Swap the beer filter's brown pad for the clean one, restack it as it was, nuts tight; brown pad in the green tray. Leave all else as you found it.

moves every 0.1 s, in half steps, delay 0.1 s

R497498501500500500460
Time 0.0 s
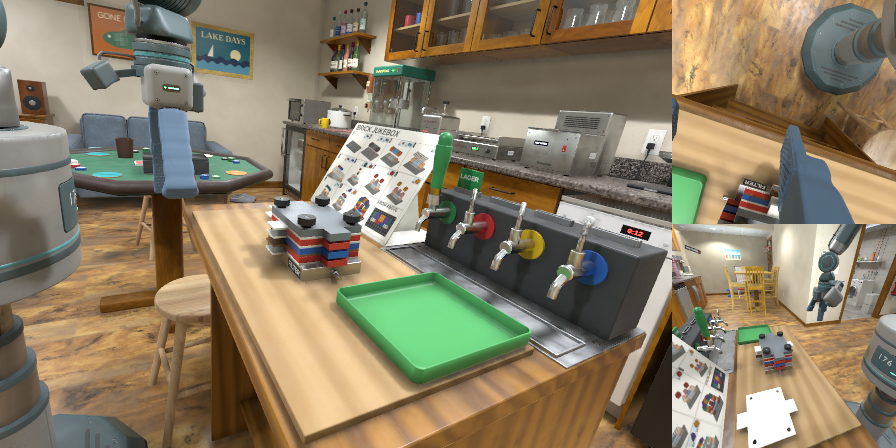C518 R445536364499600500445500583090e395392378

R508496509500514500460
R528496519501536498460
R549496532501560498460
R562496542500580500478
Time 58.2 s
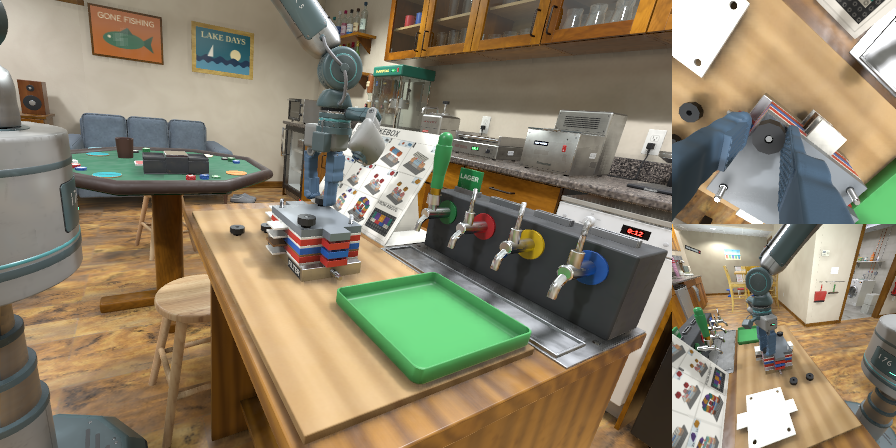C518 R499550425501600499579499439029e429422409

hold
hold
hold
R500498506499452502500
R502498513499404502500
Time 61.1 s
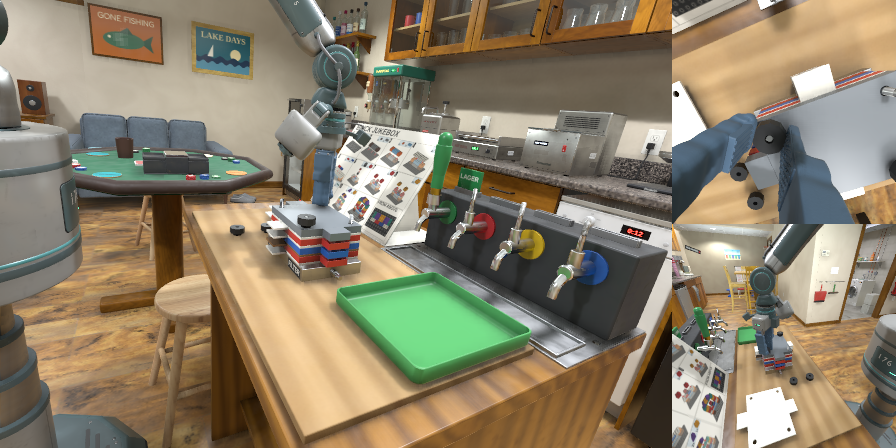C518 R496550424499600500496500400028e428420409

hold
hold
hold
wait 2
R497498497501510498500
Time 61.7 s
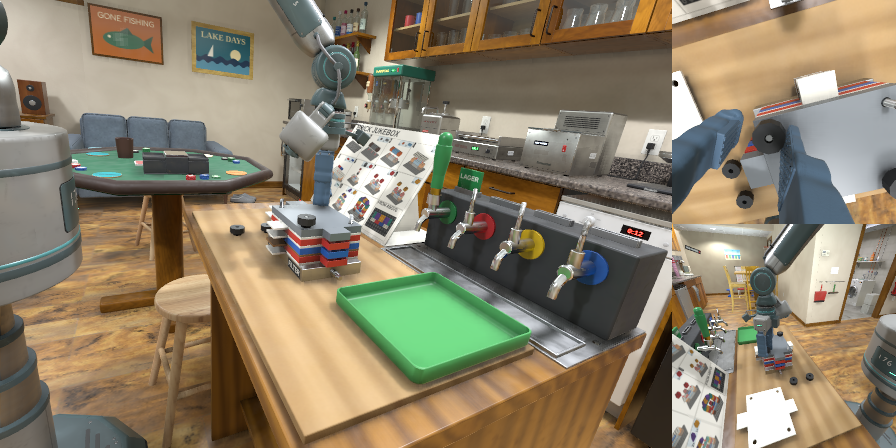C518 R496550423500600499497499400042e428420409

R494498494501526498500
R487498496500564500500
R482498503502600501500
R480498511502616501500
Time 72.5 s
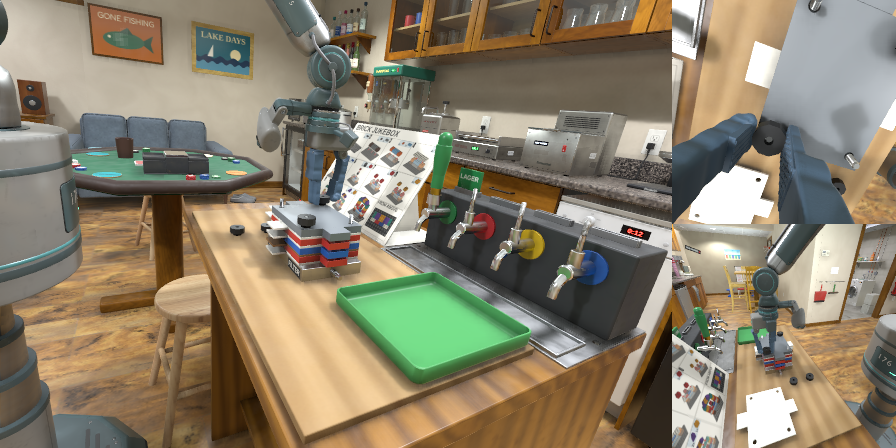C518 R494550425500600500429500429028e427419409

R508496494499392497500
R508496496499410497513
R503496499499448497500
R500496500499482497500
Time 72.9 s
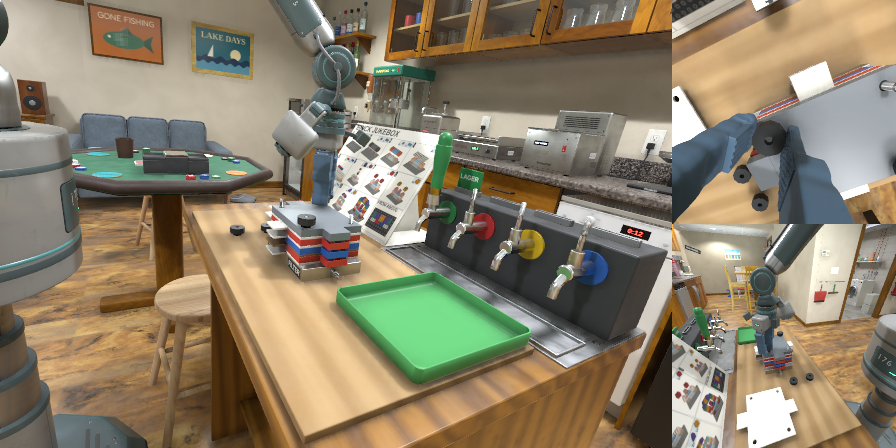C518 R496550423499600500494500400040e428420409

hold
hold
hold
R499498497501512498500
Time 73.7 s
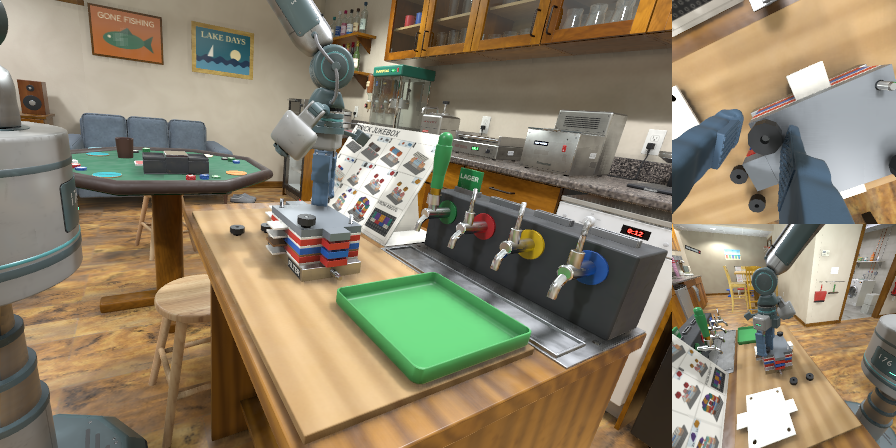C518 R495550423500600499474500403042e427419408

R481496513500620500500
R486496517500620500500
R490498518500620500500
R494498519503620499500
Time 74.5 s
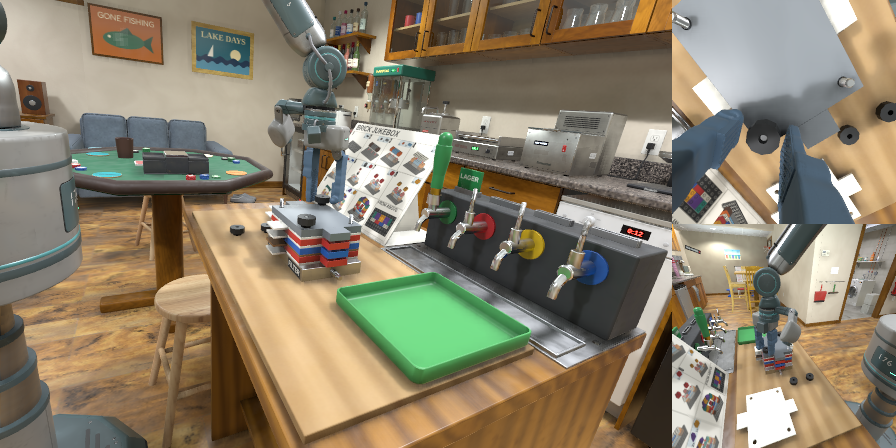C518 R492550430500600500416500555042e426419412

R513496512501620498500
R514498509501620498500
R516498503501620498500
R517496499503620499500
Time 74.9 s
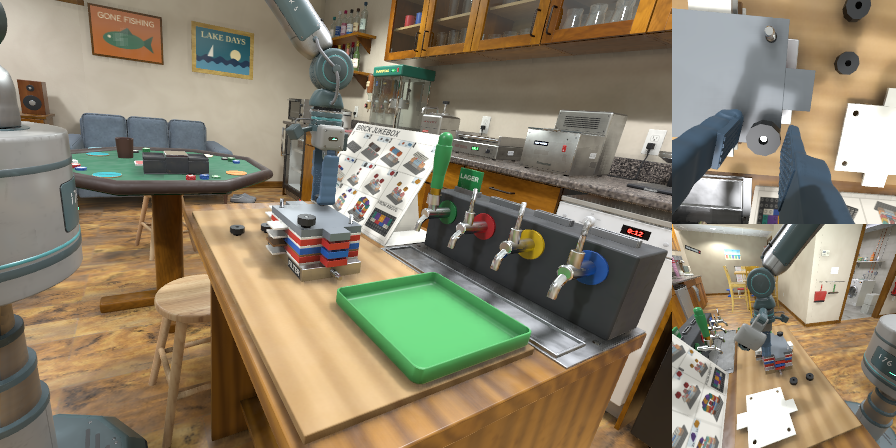C518 R495550432500600499480501598042e427421413

R516496495503620499500
R514498490501620498500
R512498487500620500500
R509496486500620500500
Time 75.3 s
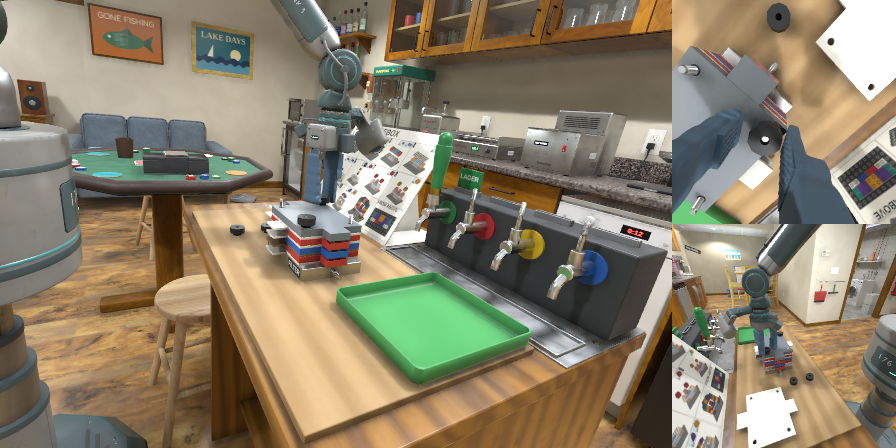C518 R499550431500600500564500577042e429423412

R505496483501618498500
R500496485501600498500
R497496489500578500500
R494496494498544499500
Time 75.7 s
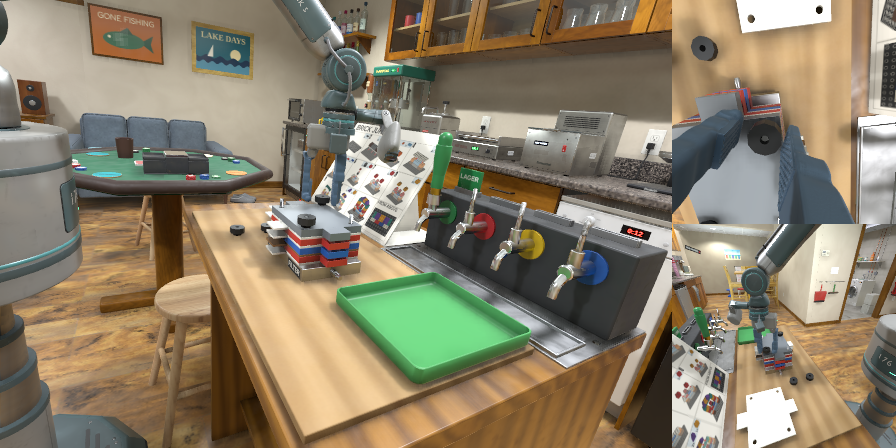C518 R501550427500600500600500503042e430423410

R490498499498514499460
hold
hold
hold
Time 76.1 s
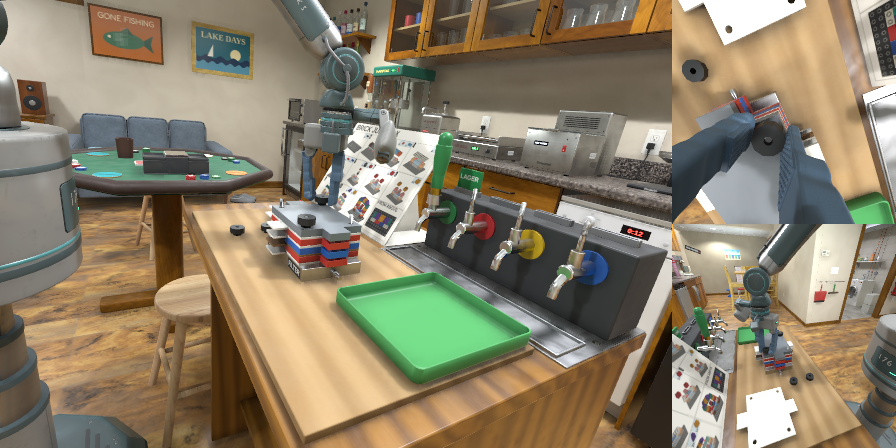C518 R500550427500600499599499484029e429423410

R497498501500494500500
R496498505500462500500
R497496510500426500500
R494496513499400502500
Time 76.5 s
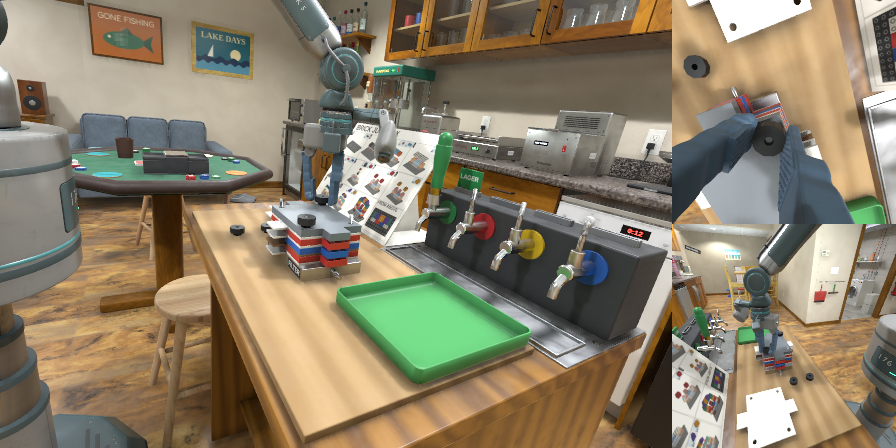C518 R500550427501600500600499503028e429423411

R491496514499388502500
R488496513500382500500
R486496512500380500500
R482496509497380501500
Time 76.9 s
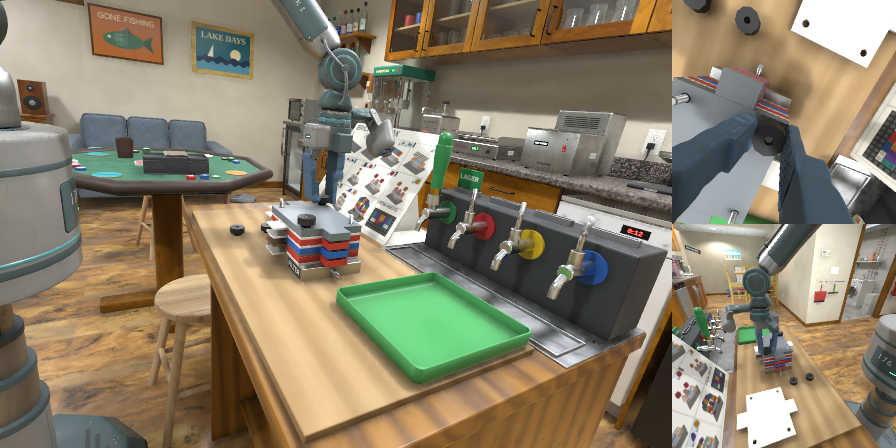C518 R499550430501600500573500569028e429422412

R481496507497380501500
R480496502497380501500
R482496498497380501500
R482496497497380501500
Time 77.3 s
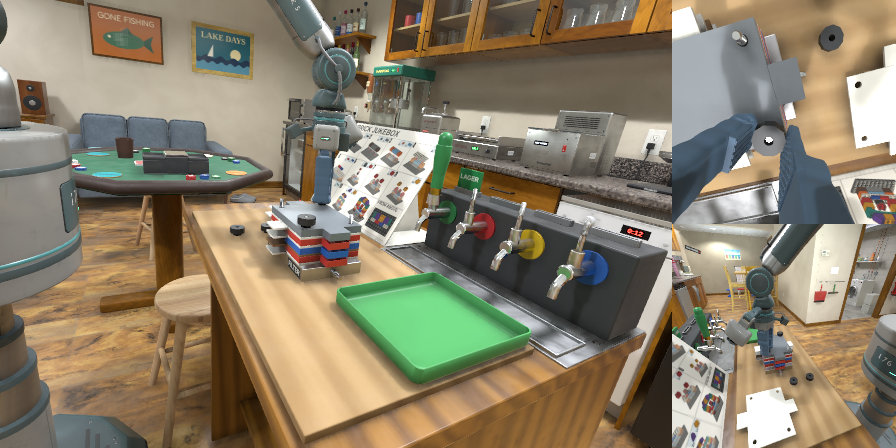C518 R496550431501600500480500598028e427420412

R483496493497380501500
R485496489497380501500
R487496488496380501500
R491496487496380499500
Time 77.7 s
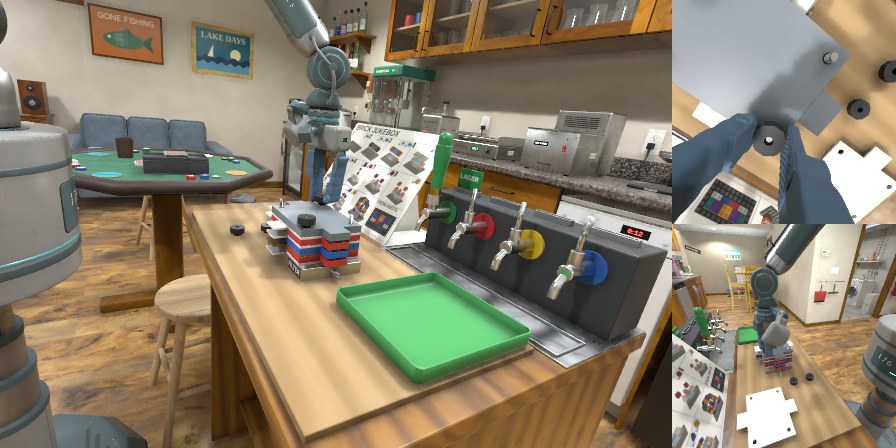C518 R493550429500600501411500546028e426419411

R494496486496380499500
R498496485496380499500
R500496485496380499500
R504496487497380497500
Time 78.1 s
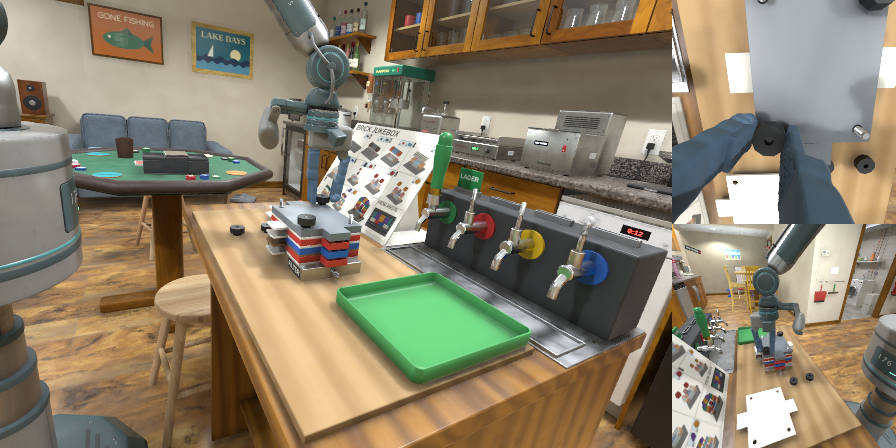C518 R493550426500600501405500470028e426419410

R505496489497382497500
R506494494499398497500
R506490495499420497500
R501492498498456499500
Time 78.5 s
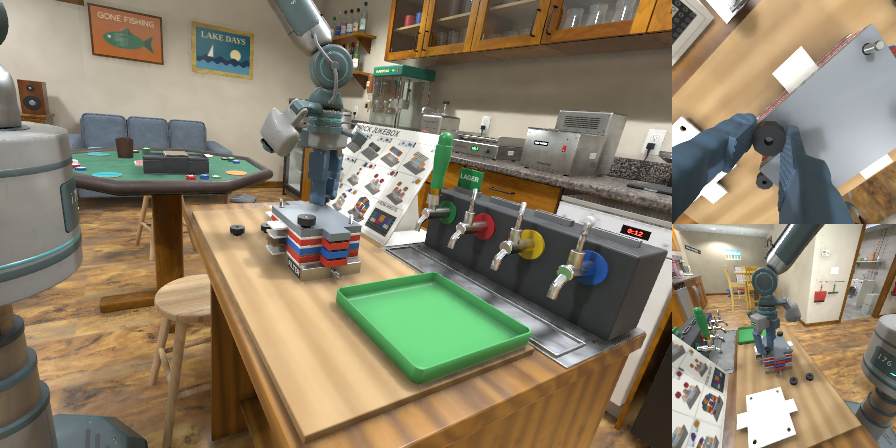C518 R495550424500600500459500409028e427419409

hold
R498496499500498500500
hold
hold
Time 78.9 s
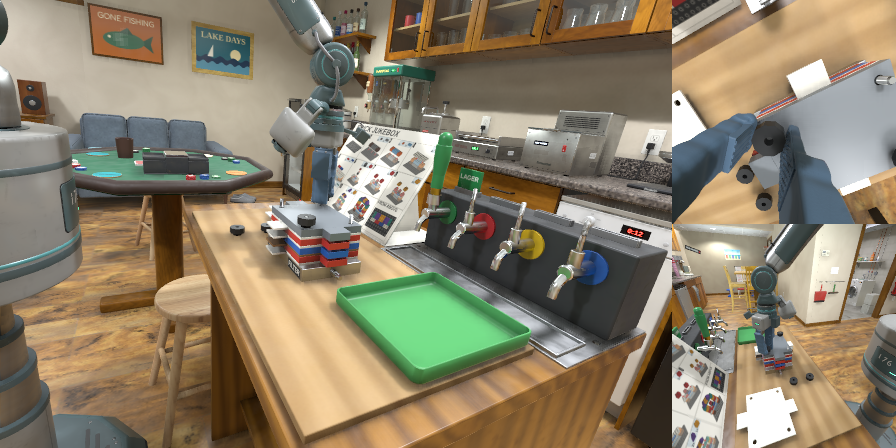C518 R495549424500600500478500402028e427419409

R493484502500528500500
R484472505500558500500
R454464521501584498500
R419466540500600500500
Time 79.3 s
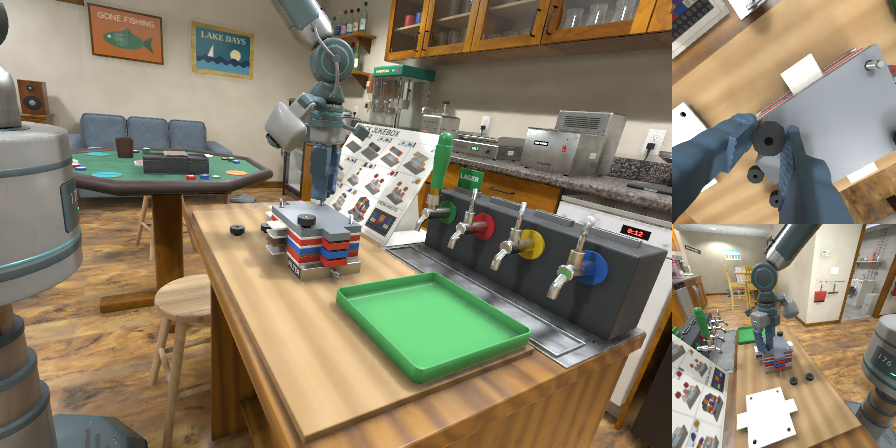C518 R494546424500600500459500409028e425417409

R394476557500606500500
R379492565502606501500
R376500568502604501500
R378502569504606501500
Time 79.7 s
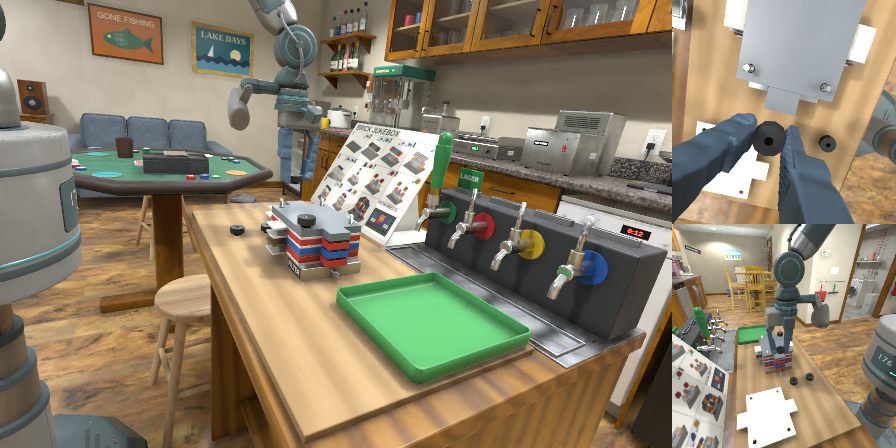C518 R474542435501600499407501463028e413406414

R389512566503610503500
R404530560503612503500
R440566544502612501500
R475600526502608501500
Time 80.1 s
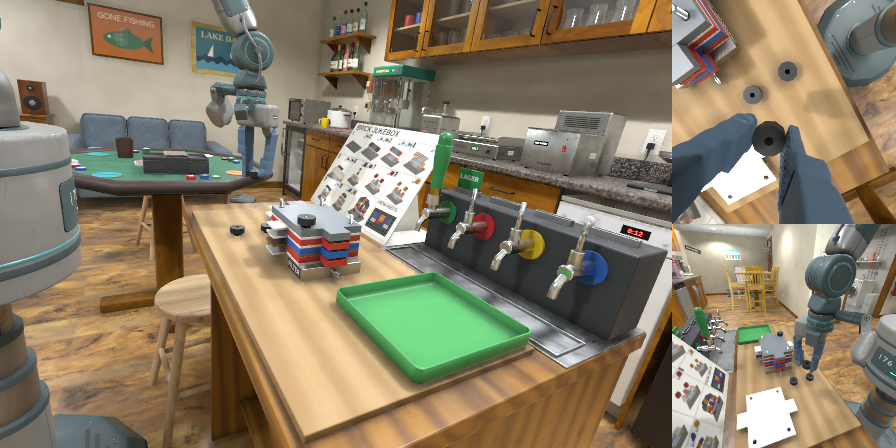C518 R449547450501600499414501551028e405404426

R500614513504598501500
R507604504503580499500
R504570499501546496500
R500538500501516496500
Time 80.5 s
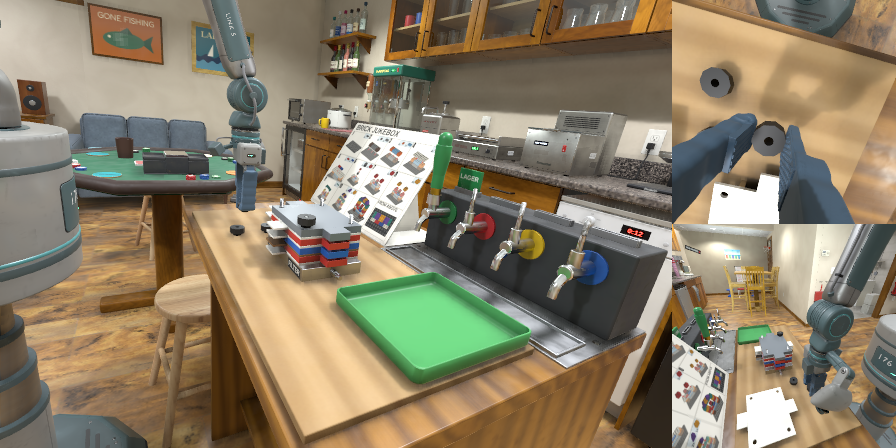C518 R448568452499600499459500591028e415416432

R498514499
R498506499500500500513
hold
hold
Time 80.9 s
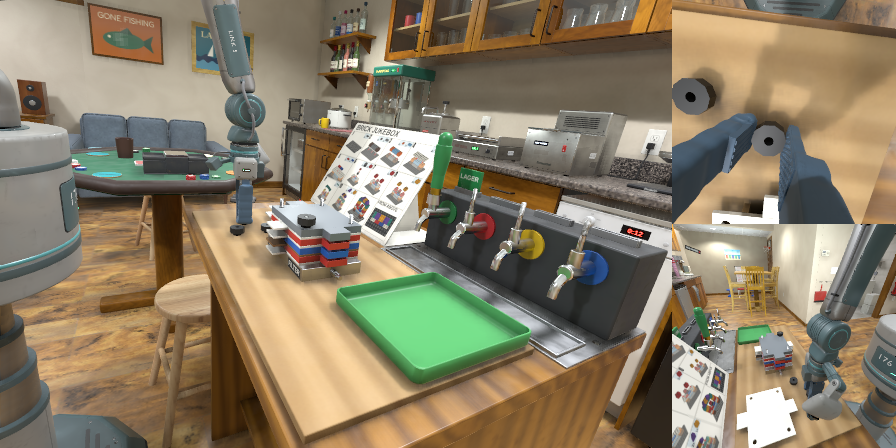C518 R448573452501600500466501594028e418420434

hold
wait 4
R501498498
hold
hold
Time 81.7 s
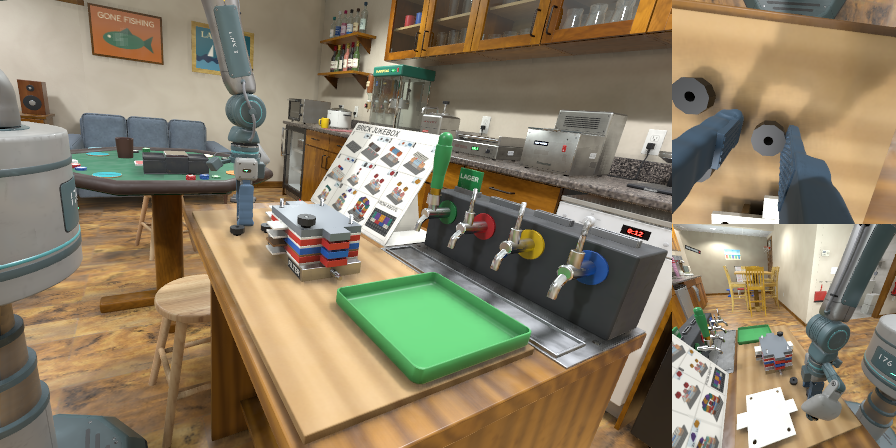C518 R449574452500600499466501594042e418421434

hold
R497494501
R496488505
R496474505500502500500
R497456501500510500500
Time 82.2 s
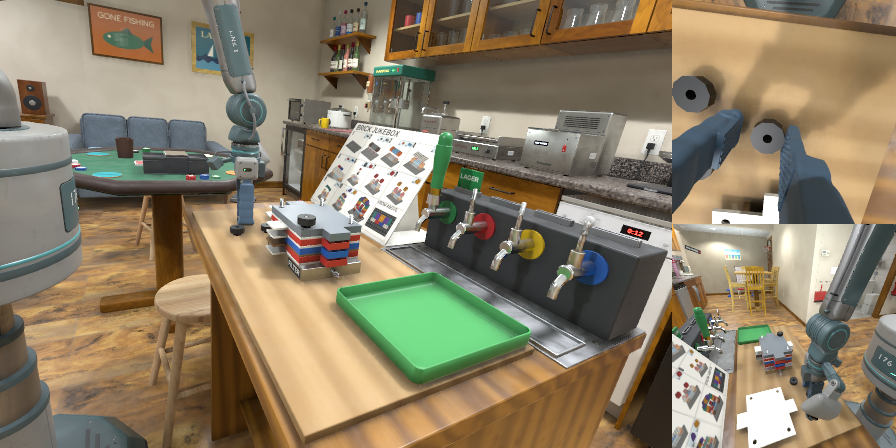C518 R449573453500600500466501594042e418420434

R504426501500536500500
R508398500500562500500
R514384494502582501500
R523388480502594501500
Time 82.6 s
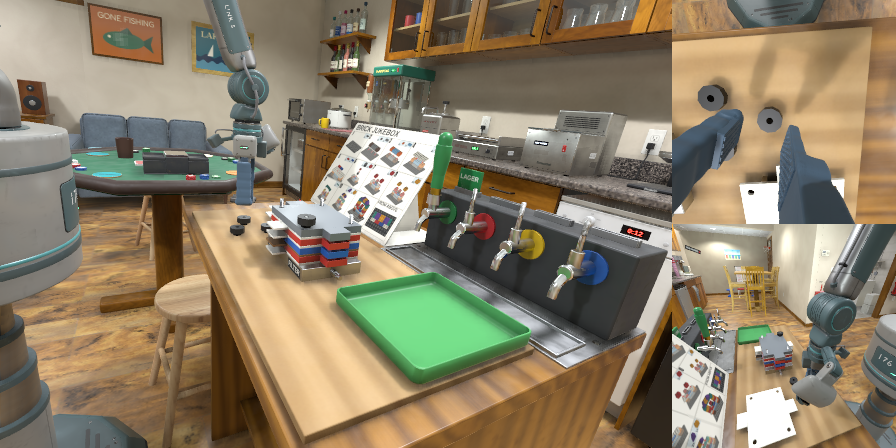C518 R450558454501600499491501600042e410410430

R547422450500600500500
R568460416500600500500
R581488395500596500500
R581498387500594500500
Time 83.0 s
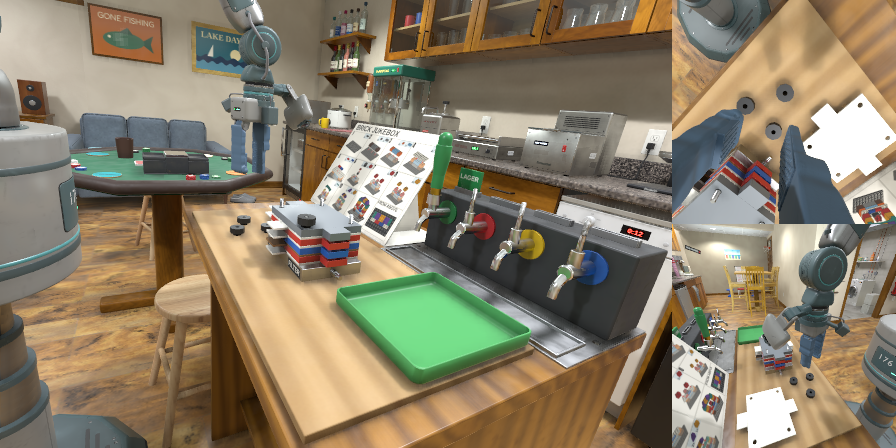C518 R461541441500600500566500575042e408402415

R575500385500592500500
R573500385498590499500
R572502384498590499500
R570502383499590497500
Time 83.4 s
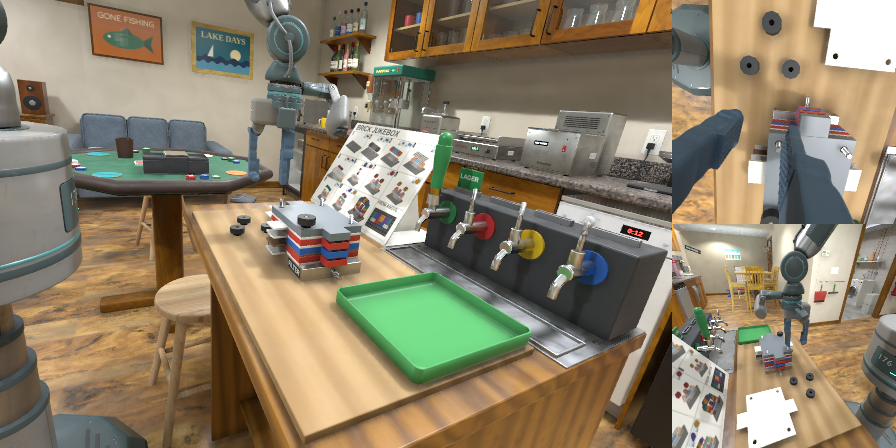C518 R478541417499600501599500516042e416406403

R568502383499590497500
R562502387498588499500
R549502410496570499500
R532502439496548499500
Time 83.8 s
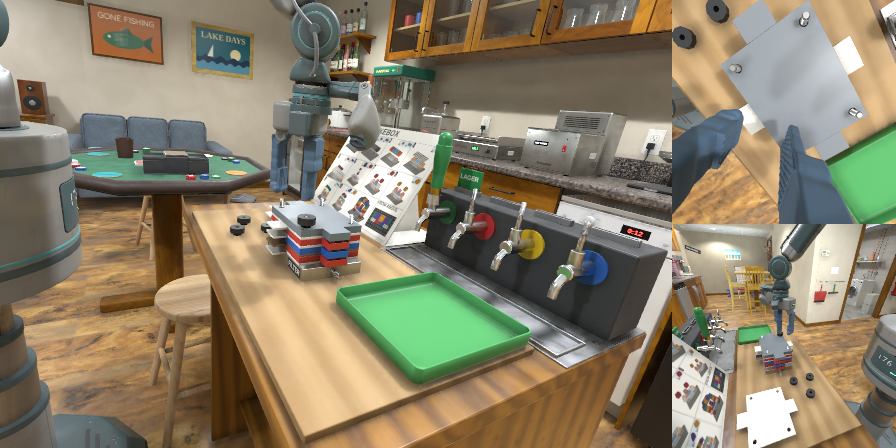C518 R492542393500600501588501453042e423412391

R515500471498524499500
R502498492499508497500
hold
hold
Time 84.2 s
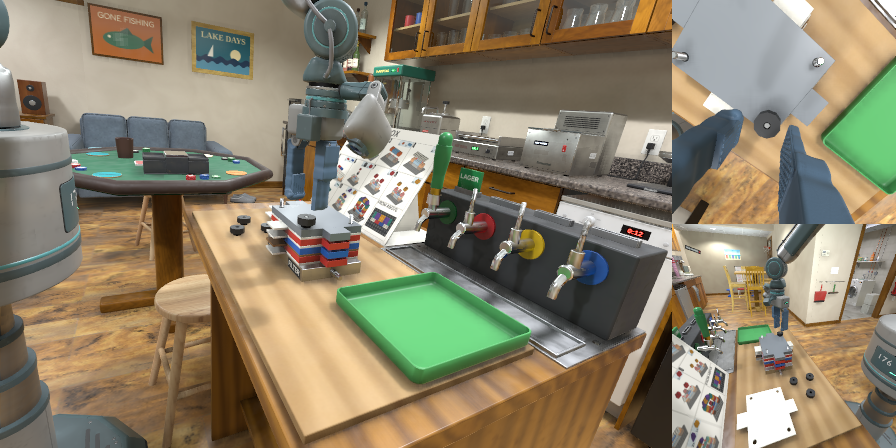C518 R496542387500600500579500439042e424414389

hold
hold
R498512499
R497526501
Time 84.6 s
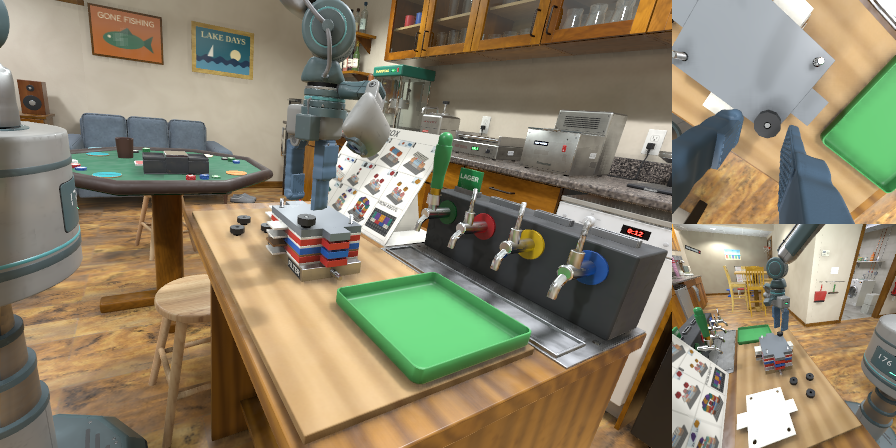C518 R495542387501600500579499439042e424413389

R497532501
R497530501500500500500
R495520503
R492510504
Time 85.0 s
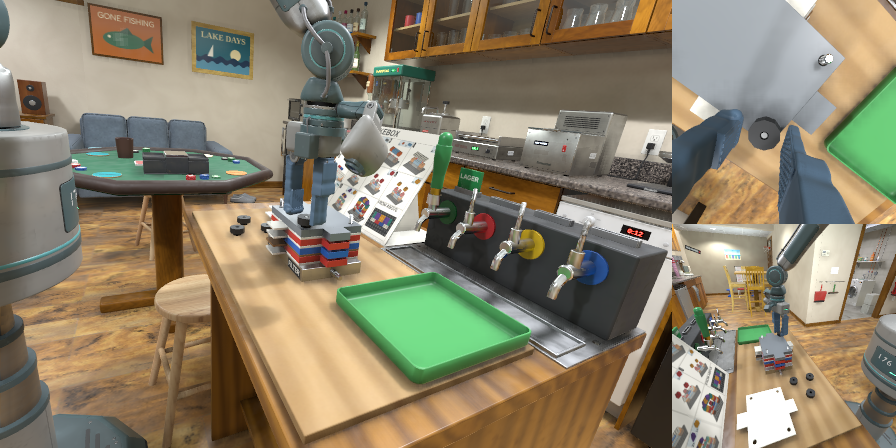C518 R495550387500600500579500439042e428418389

R492500504
hold
hold
R497498501500500500460
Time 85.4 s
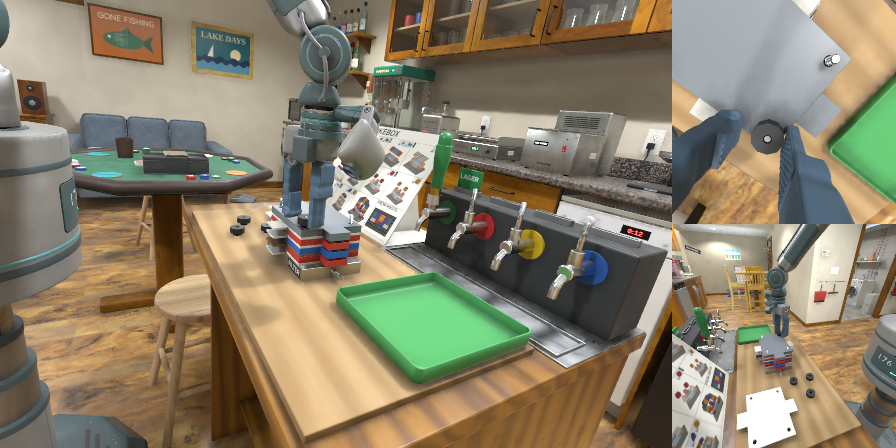C518 R495550388500600500579499439042e427417389

hold
hold
hold
R499496497
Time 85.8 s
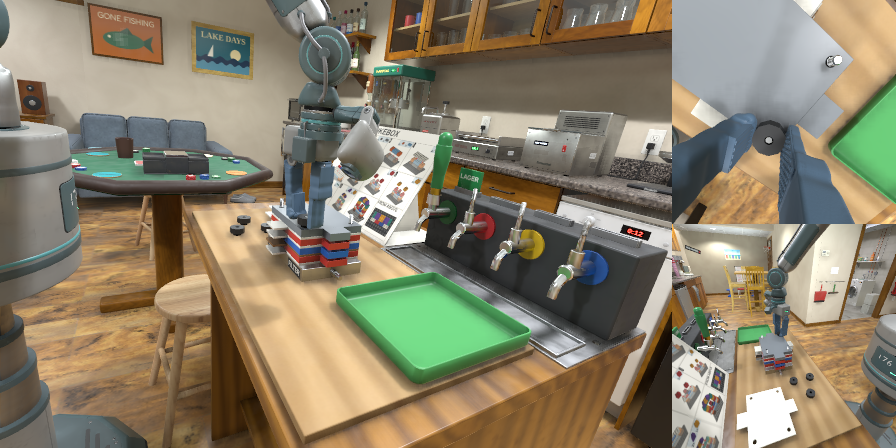C518 R494550388500600500579500439028e428418389

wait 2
R501496503500464500500
R504496508500424500500
R503496511500396500500
R500496513500384500500
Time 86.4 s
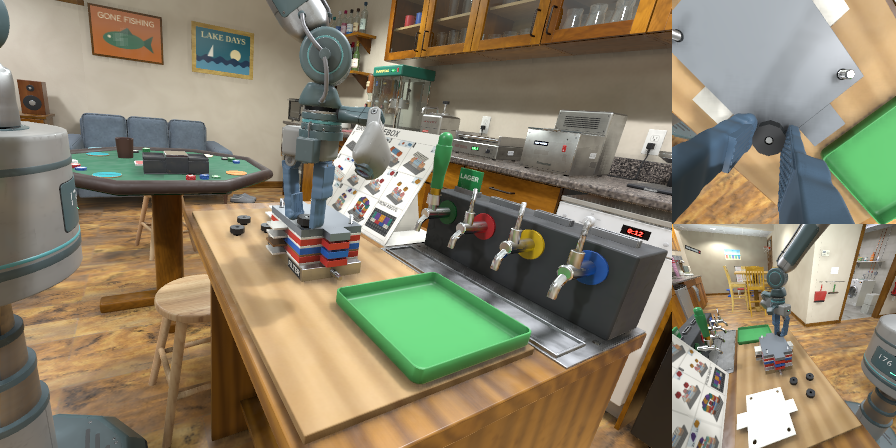C518 R495550389500600500596500471028e428418390

R498496514498380499500
R494496513498378499500
R492496512500378500500
R488496511500378500500
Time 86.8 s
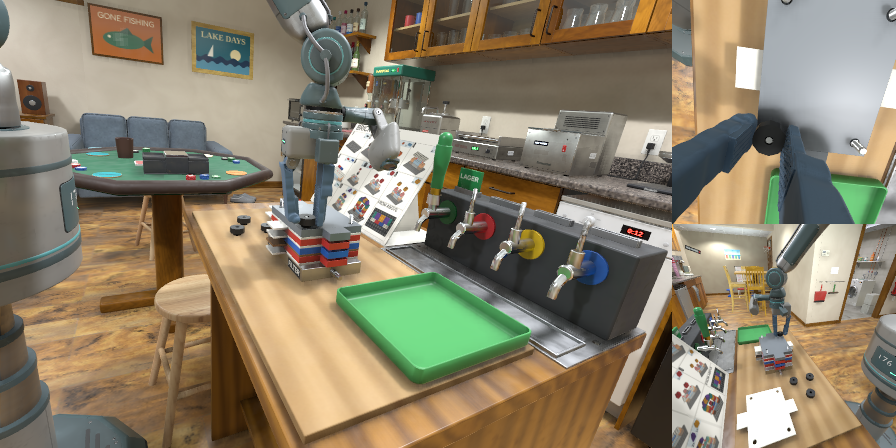C518 R495550392501600500589500546028e428418391

R487496509498378499500
R484496505498380499500
R483496501498380499500
R484496499497378501500
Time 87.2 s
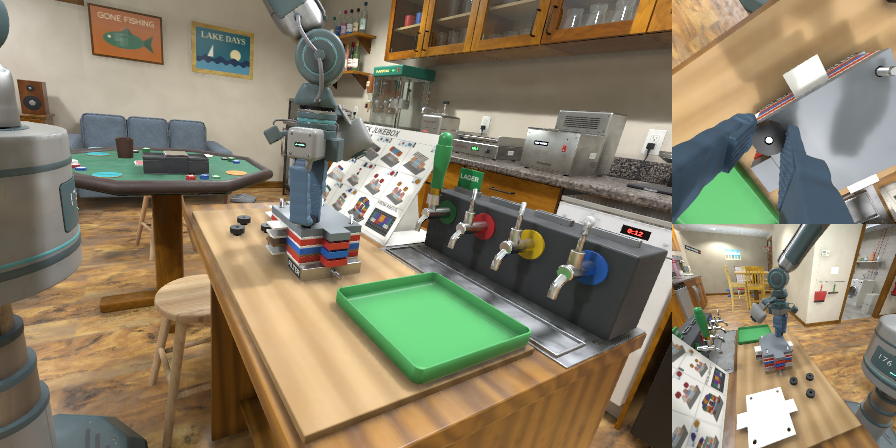C518 R492550394501600501508499600028e426416392

R485496495498380499500
R486496491496380499500
R486496490496380499500
R490496486496380499500
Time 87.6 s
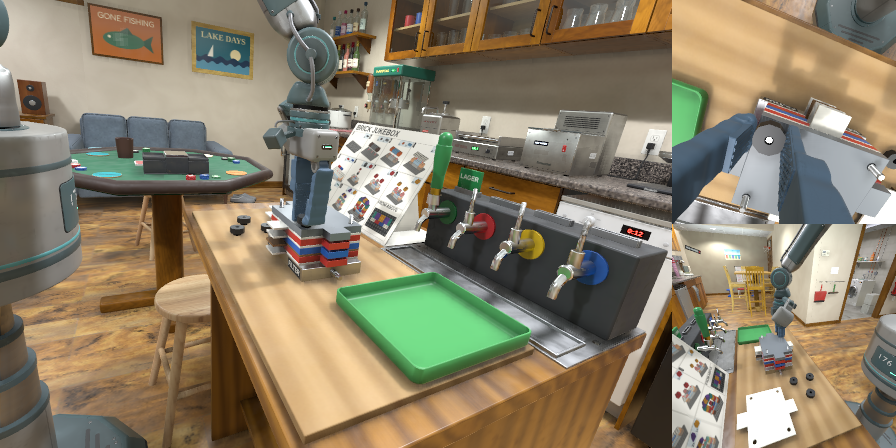C518 R489550393500600501435499576028e425415392

R492496485496380499500
R497496484497380497500
R499496483497380497500
R503496484497380497500
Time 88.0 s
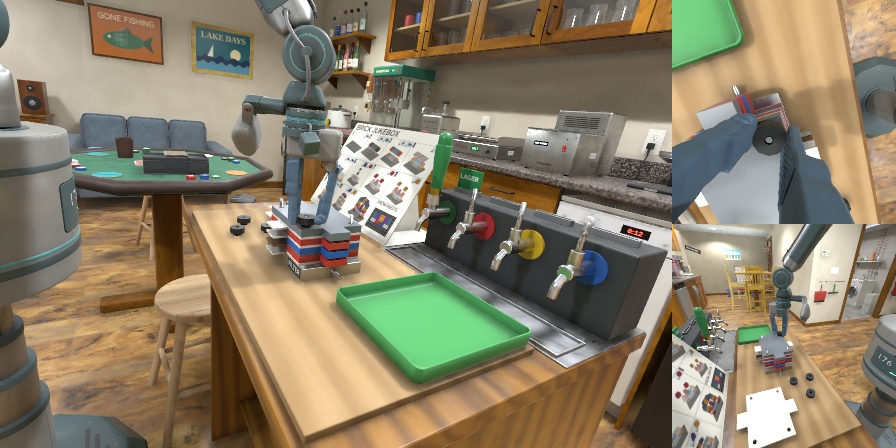C518 R488550390499600501401499486028e425414390

R507496485497380497500
R508496488497382497500
R509496490499398497500
R506496494499422496513
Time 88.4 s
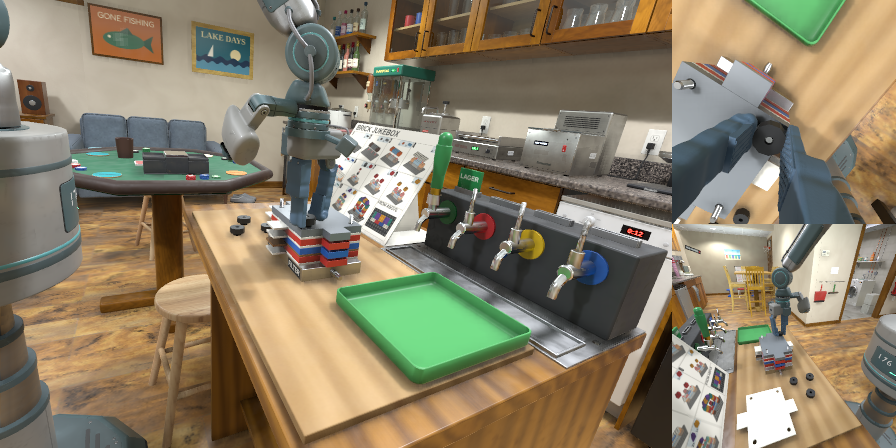C518 R490550387499600500448500415028e426416389

R503496497499456496500
hold
hold
hold
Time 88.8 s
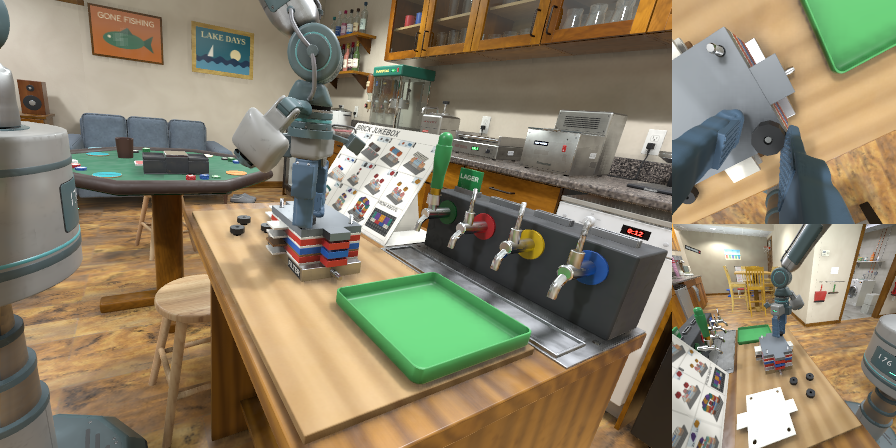C518 R491550386500600500473500404042e426415389

R497498501500500500500
hold
hold
hold
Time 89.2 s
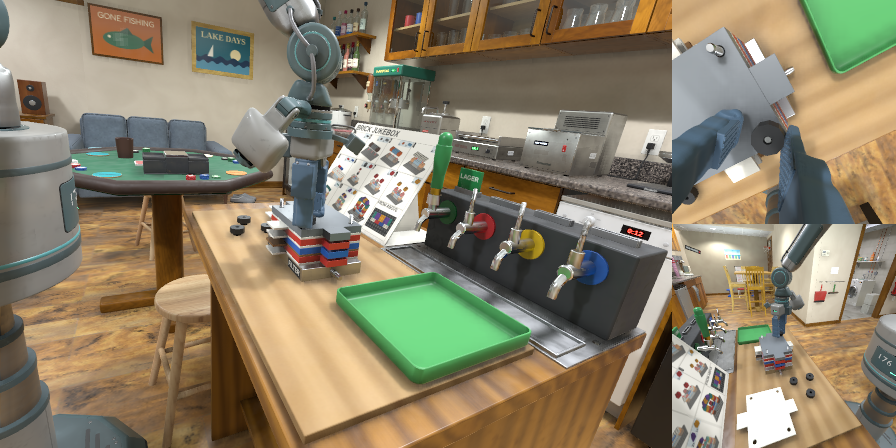C518 R491550386500600500473500404042e426415389

hold
hold
R496496501
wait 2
R497498501
R497498501500502500500
R494498498500510500500
R491498495500526500500
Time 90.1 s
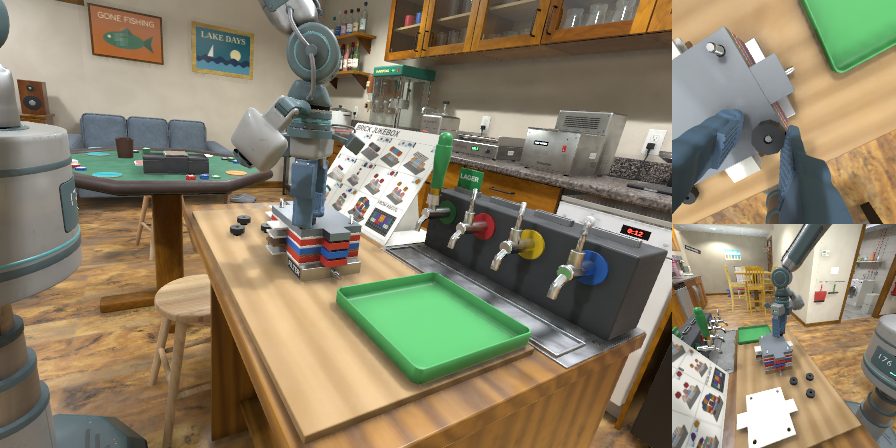C518 R491550386500600500473500404042e426415389

R487498500500562500500
R483498507500598500500
R483498516500616500500
R486496517501620498500
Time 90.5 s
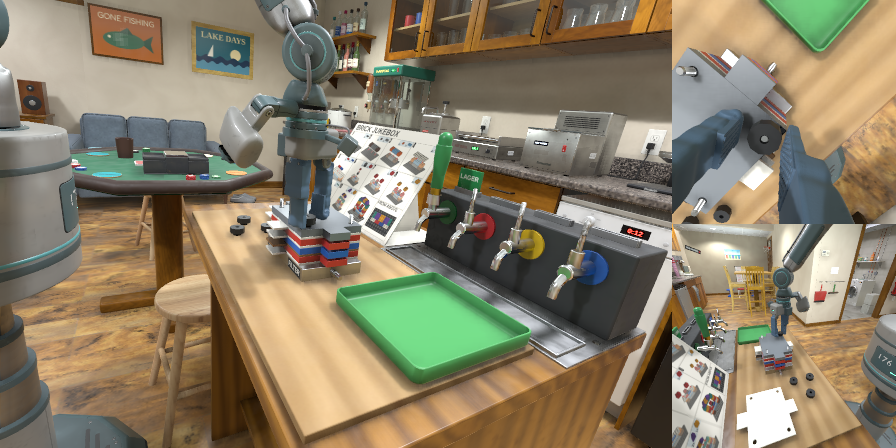C518 R488550387500600500434500425042e425414389

R490496518501622498500
R494498519502620501500
R500498521502620501500
R505498518503620499500
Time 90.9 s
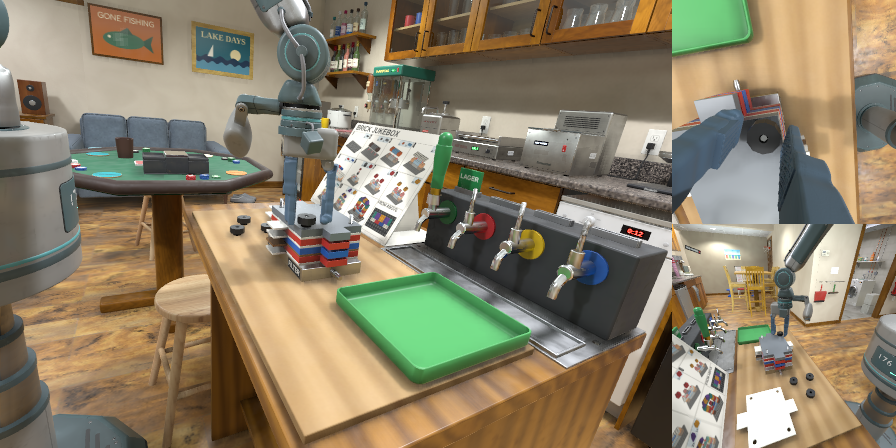C518 R487550390500600499400500504042e424413391

R507496517501620498500
R510496514502620501500
R513496512502620501500
R515498507501620498500
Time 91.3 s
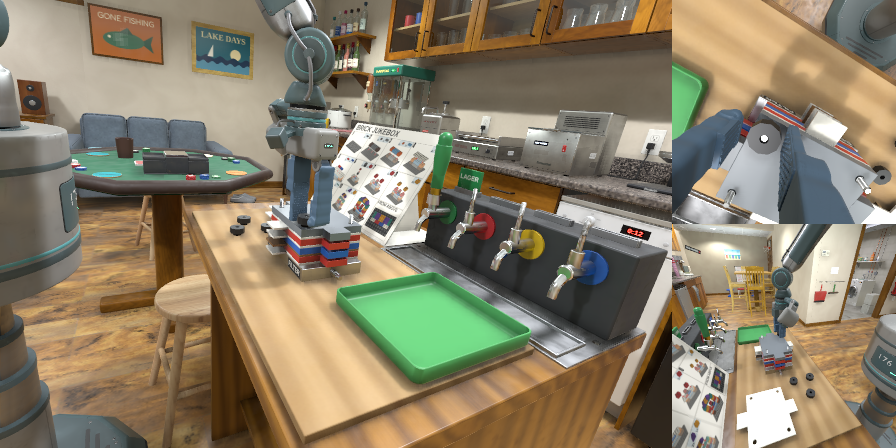C518 R489550394500600500450500587042e426415393

R516498503501620498500
R517496499501620498500
R516496495501620498500
R513498491501620498500
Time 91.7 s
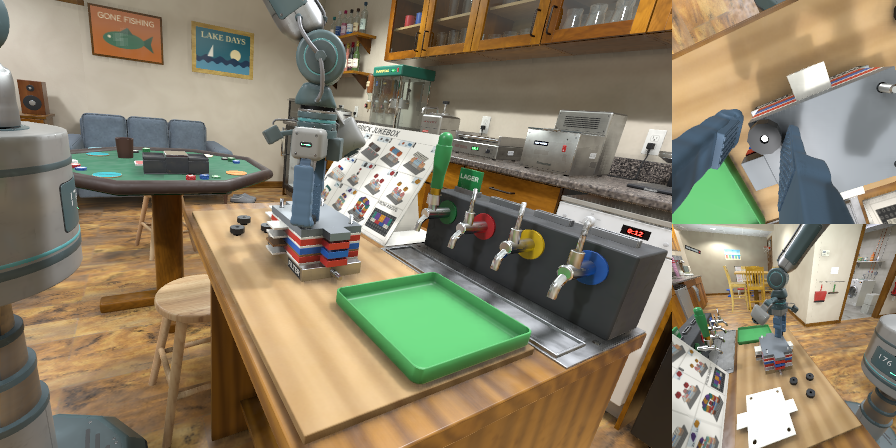C518 R493550394500600500537500593042e427417393

R510498486501620498500
R507498483501620498500
R505496483501620498500
R501496484500620500500
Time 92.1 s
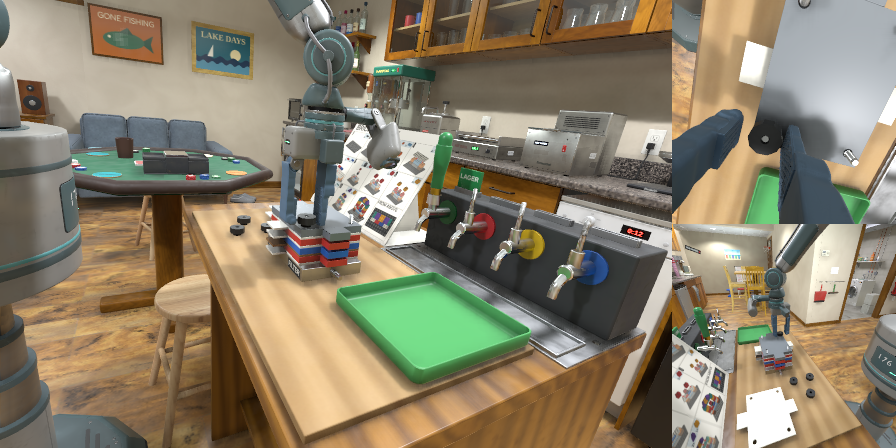C518 R496550392500600500592500539042e428418392

R495496482500620500500
R491498482501620498500
R486496483501620498500
R485496487500612500500
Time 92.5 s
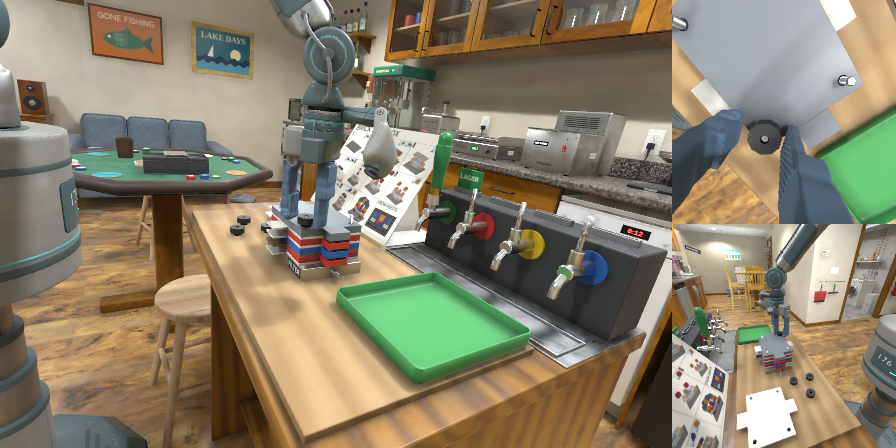C518 R495551387501600500582499443042e427418389

R490496493500576500500
R492498498500534500500
R493498502500510500500
R494498506500502500460
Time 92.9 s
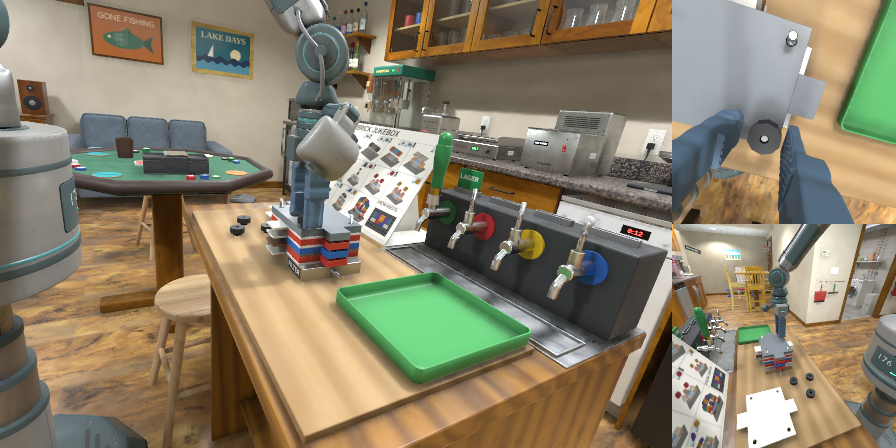C518 R494550386501600500548500412042e427417388

hold
hold
hold
hold
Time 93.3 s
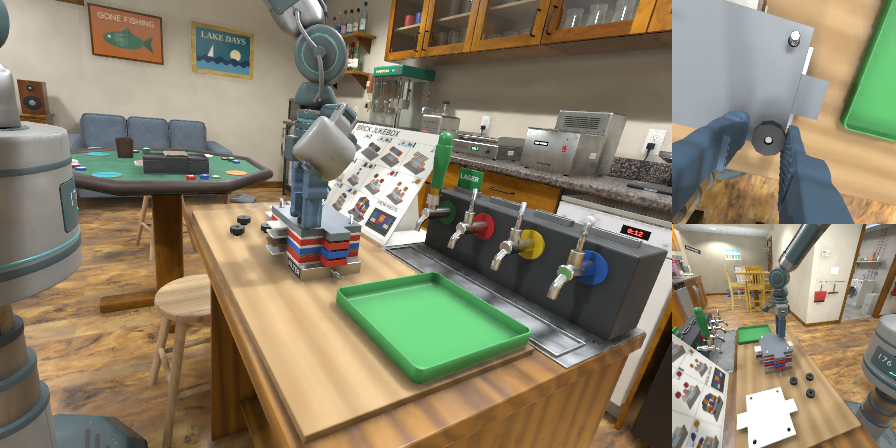C518 R493550387501600500547500412029e427417389

hold
R498496499500494500500
R501496503500464500500
R505496506500428500500
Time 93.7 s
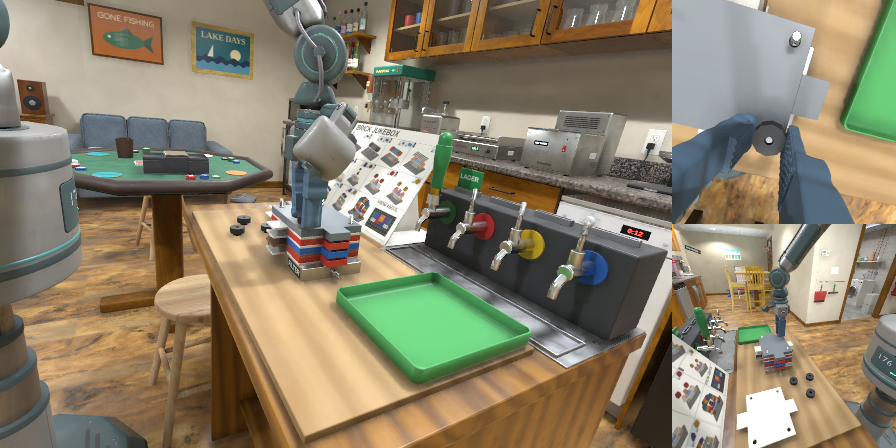C518 R493550387501600500551499414028e427417389

R505496510499402502500
R505496512499388502500
R502496515500382500500
R499496516500380500500
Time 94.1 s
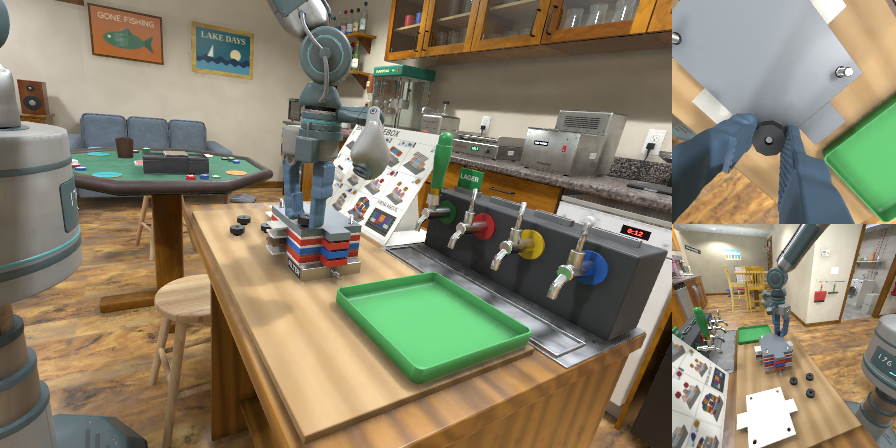C518 R495550389500600500596500472028e428418390

R495496515500380500500
R493496515500380500500
R490496514498380499500
R486496512498380499500
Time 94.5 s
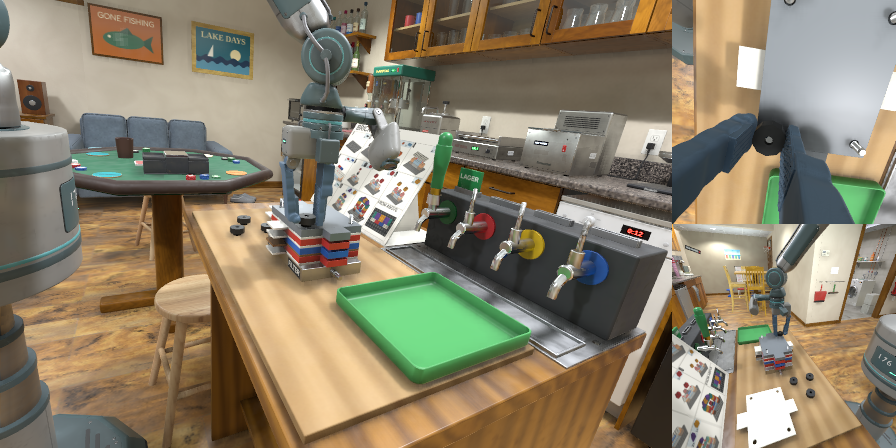C518 R495550392500600500582500557028e427417392

R484496510498380499500
R483496507499380502500
R482496503497380501500
R481496500497380501500
